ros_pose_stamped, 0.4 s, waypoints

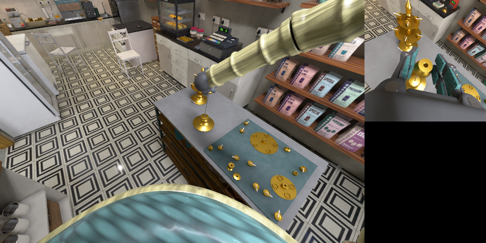R 827 147 1179, 79 1 -62, 1 -100 0, 43. Base. Camera 124 30 1647, 62 26 -74, 39 -92 0
pose: {position: {x: 0.8266, y: 0.1472, z: 1.1792}, orientation: {x: -0.899, y: -0.006, z: -0.439, w: 0.000}}
gripper: {position: 0.0430}
base: {forward: 0.0000, left: 0.0000, turn_left: 0.000}

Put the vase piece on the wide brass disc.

pose: {position: {x: 0.8266, y: 0.1475, z: 1.0337}, orientation: {x: -0.899, y: -0.006, z: -0.439, w: 0.000}}
gripper: {position: 0.0333}
base: {forward: -0.0001, left: 0.0000, turn_left: 0.000}
